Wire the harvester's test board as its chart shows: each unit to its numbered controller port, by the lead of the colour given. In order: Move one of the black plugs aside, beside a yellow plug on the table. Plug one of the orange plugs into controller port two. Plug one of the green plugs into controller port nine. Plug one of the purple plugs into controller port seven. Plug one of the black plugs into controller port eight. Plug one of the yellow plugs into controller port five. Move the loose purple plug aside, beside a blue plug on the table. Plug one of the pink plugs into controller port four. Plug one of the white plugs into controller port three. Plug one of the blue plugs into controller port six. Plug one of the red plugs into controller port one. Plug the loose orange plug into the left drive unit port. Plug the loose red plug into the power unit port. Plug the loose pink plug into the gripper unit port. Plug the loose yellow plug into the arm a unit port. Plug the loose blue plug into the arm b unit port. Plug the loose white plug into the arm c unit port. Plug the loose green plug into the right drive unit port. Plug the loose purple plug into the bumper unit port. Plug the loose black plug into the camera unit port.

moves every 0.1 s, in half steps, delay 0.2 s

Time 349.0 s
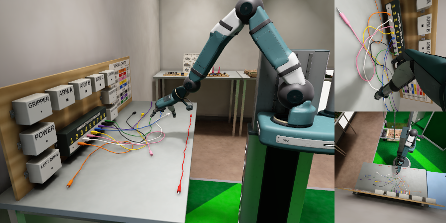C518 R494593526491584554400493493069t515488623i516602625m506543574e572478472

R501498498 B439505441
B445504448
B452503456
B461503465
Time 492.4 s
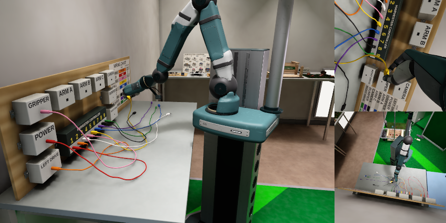C518 R447574539465554576409500458003t515533625i516558626m507544563e535468494

B495500505
B485500514
B474499525
B464499534
R500500500 B455498542
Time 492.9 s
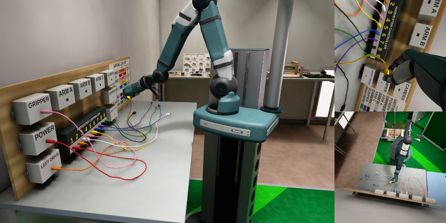C518 R448574538464554576410500457003t515533625i516558626m507544563e536468495

B447498549
R500500500500500500500 B441497555
B437497560
B434496563
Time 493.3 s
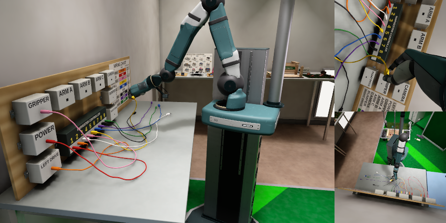C518 R454574539454554571416500446003t515533625i516558626m507544563e547468507

R500500500 B432496564
B433496563
B435496561
B439496557
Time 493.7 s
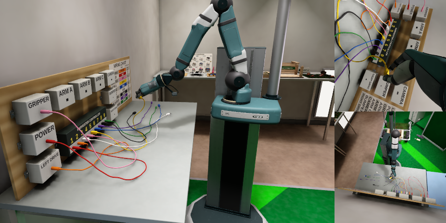C518 R464574542441554559429500429003t515533625i516558626m507544563e563468533

B445497551
B452498543
B461498535
B471499528
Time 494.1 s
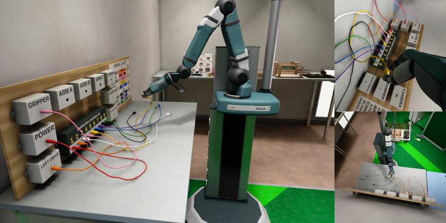C518 R470574546432554550441500419003t515533625i516558626m507544563e568468549

B482499517
R498500499 B492499507
hold
R500500500
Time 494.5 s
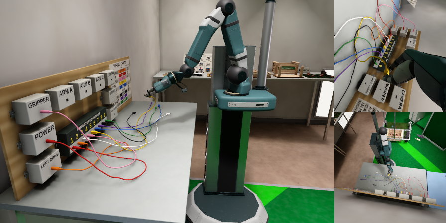C518 R474574548428554544448500415003t515533625i516558626m507544563e571468560

hold
hold
hold
B500500500
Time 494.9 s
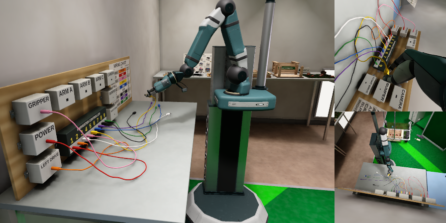C518 R474574549428554544448500415003t515533625i516558626m507544563e571468560

hold
hold
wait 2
R490496478500496500500
R478492455500490500500
